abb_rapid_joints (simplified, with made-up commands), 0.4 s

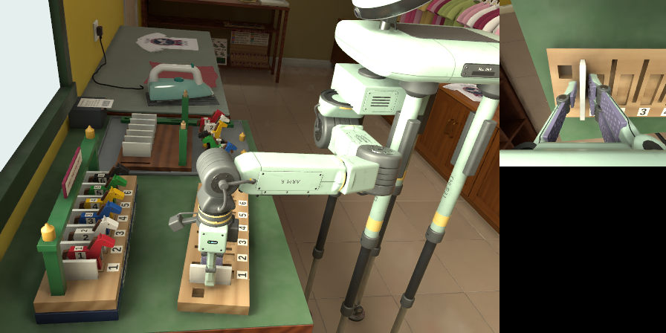R joints -85 102 86 79 78 96 16, 646 412 896, 0 -1 -100, -20 -98 1, 20. Torso joints 603. Base. Camera 756 1028 1524, -23 -83 -50, -97 20 10
MoveAbsJ [-84.8,102.0,86.4,78.7,78.5,95.8,16.4], v10, fine, tool0;
g_MoveTo 19.6;
Set_torso [603.0];
Set_base [0.0,0.0,0.0];

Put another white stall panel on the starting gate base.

MoveAbsJ [-83.7,105.8,83.8,76.7,75.5,99.5,16.2], v150, fine, tool0;
Set_base [-0.1,0.0,0.0];
